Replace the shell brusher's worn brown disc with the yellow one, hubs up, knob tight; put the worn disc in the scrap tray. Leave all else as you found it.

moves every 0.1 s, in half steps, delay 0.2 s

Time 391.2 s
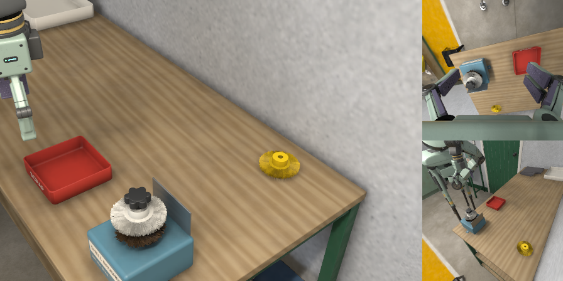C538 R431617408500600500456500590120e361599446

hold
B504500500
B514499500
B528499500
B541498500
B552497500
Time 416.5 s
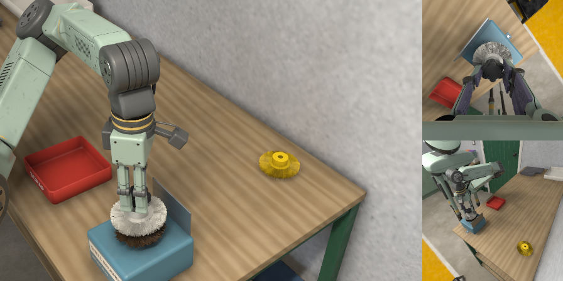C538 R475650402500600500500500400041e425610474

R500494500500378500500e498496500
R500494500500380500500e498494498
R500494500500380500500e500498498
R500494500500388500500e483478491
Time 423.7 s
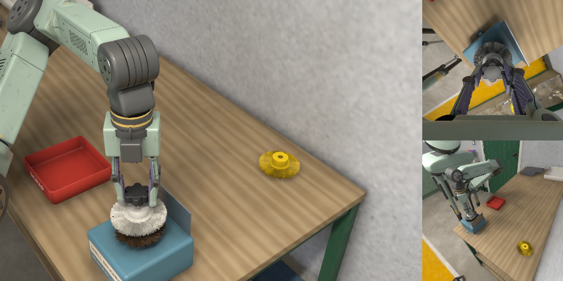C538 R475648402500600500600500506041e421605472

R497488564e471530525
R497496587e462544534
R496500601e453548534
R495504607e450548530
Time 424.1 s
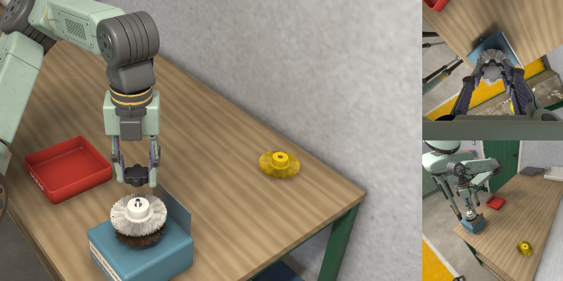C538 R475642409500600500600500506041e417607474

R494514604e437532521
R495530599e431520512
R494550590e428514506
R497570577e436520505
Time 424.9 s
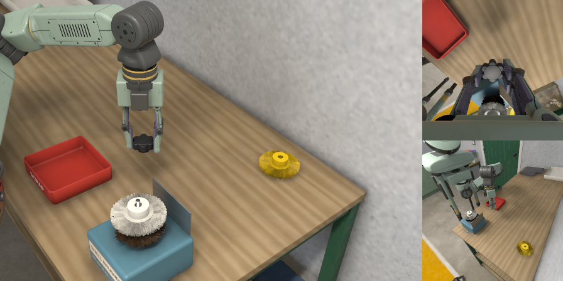C538 R473657446500600500600500506041e394622482

R500596510
R499586506e490546510
R500564502e492538509
R500544500
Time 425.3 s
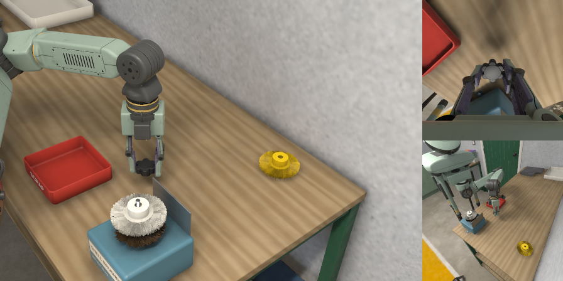C538 R473678451500600500600500506041e390632485

R500528500
R500522500
hold
hold
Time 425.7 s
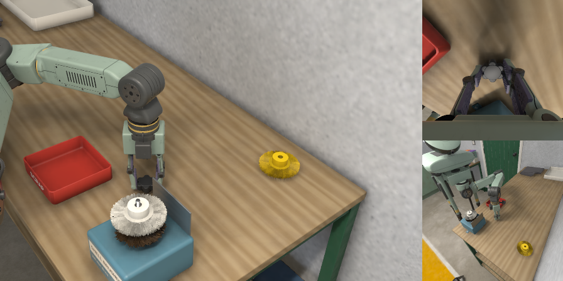C538 R473689451500600500600500506041e390638486

R500502500500500500519
hold
hold
hold
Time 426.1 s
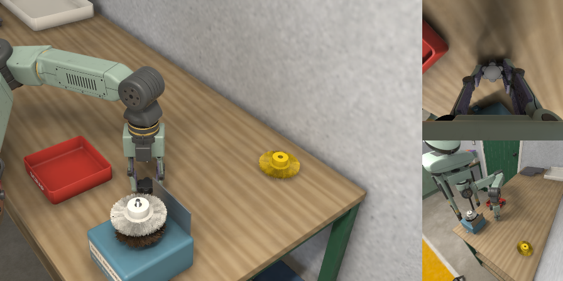C538 R473690452500600500600500506041e390639486

hold
hold
R500496500500500500496
R500482500
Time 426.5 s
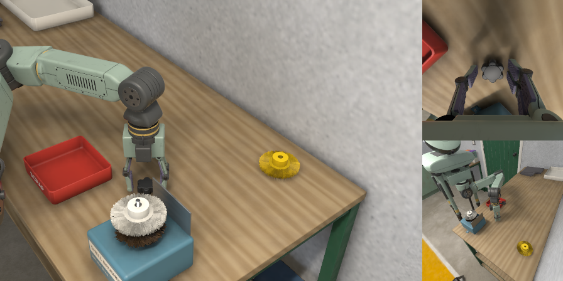C538 R473690452500600500600500506060e389639486

R500460498
R501434496
R499412494
R500400488
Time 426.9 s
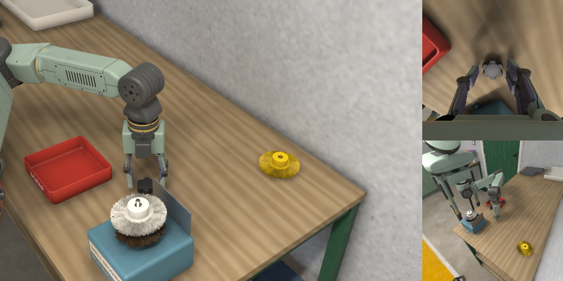C538 R473686451500600500600500506056e390637486

R502398478e518450489
R502398464e527448486
R502408452
R504418434
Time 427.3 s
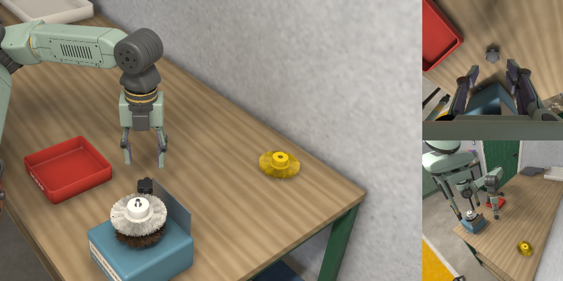C538 R473666449501600500600499506056e392626483

R504434418
R507460406
R506480397
R507492390e568472482
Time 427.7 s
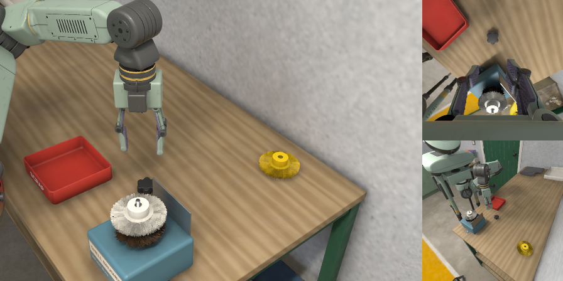C538 R473649436500600500600500506056e399614479

R507498394e582488486
R505506403e580494486
R504514418e575502487
R503526448e553514497
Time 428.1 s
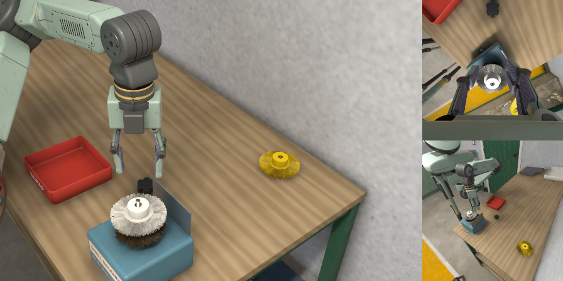C538 R475646416500600501600500506056e412607474

R502538476
R501542494
R498538498
R500522500
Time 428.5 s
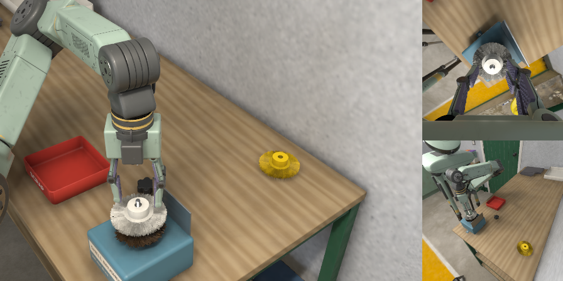C538 R476651402500600501600500506056e423608473

hold
hold
R500500500500500500477
hold
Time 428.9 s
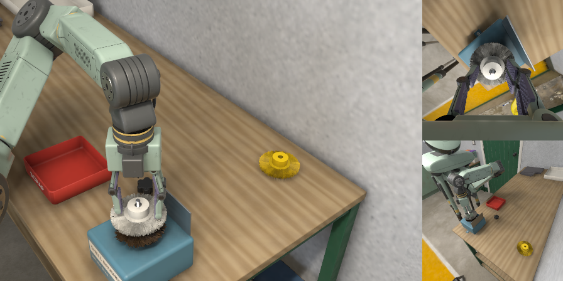C538 R475656401500600500600500506056e423609474

hold
hold
hold
hold
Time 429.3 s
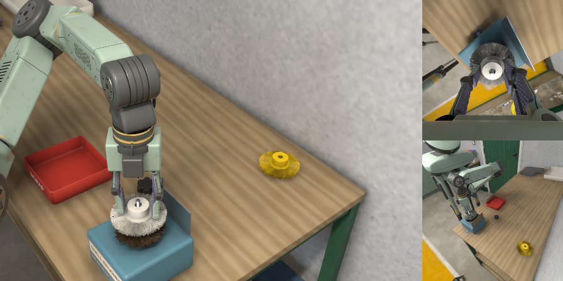C538 R475656401500600500600500506046e423609474

hold
R500500500500500500495
hold
hold
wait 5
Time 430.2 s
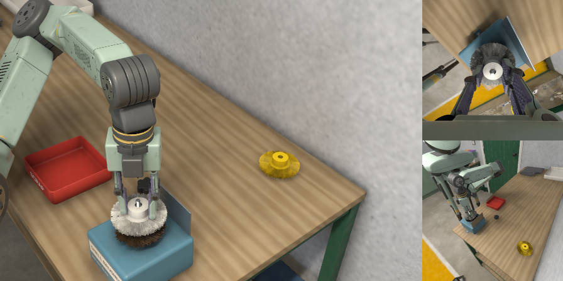C538 R475656401500600500600500506036e423609474

R500484500
R500468500
R500454500
R500452500
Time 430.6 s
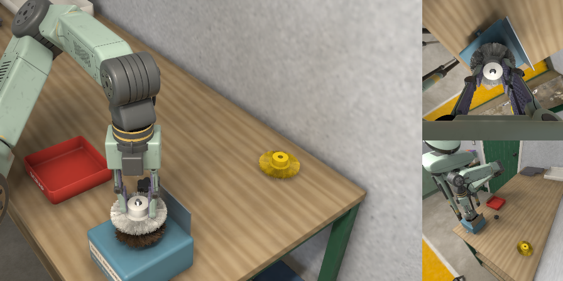C538 R475654401500600500600500506036e423609474

R500450500e501488492
R502454502
R512466514
R523478529
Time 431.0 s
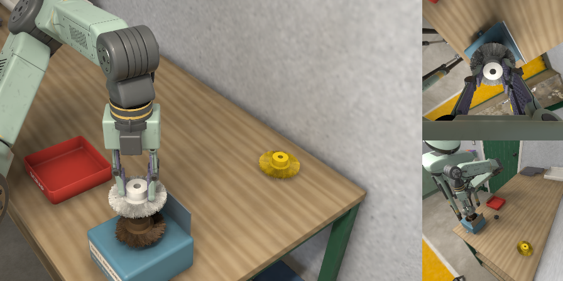C538 R475644401500600500600500506036e423606472

R540490550
R555496569
R561500580e509528516
R565504583
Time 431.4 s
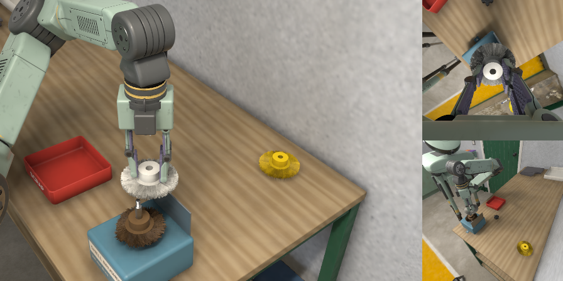C538 R481640409500600500600500506036e423606472

R563516580
R563530578
R556552571
R548570559
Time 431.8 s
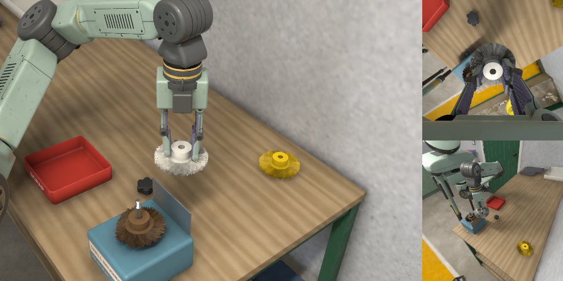C538 R495642426499600500600501506036e425611474

R536586547e506552521
R527594533e504556521
R519602522
R512602514
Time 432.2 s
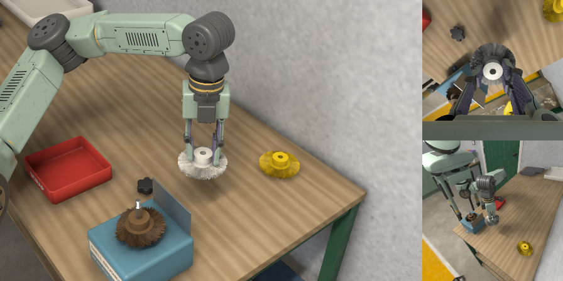C538 R504657438499600500600501506036e427620478

R506596509
R503584505
R502566502
R500542500
